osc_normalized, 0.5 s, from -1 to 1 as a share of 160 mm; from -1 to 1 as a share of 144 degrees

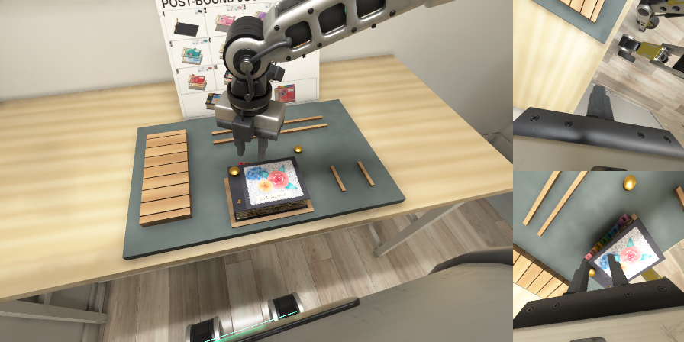R 410 -91 886, 0 0 -100, -56 -83 0, 34. L 280 270 1000, 0 0 -100, -98 -21 0, 0. Base. Head -15 54. Camera 110 -19 1248, 56 -15 -81, -26 -96 0

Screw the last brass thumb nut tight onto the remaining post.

[0.111, -0.327, -0.013, 0.002, 0.000, 0.358, 0.39, 0.000, 0.000, 0.000, 0.000, 0.000, 0.000, 1.00, 0.000, 0.000, 0.000, 0.000, 0.000]
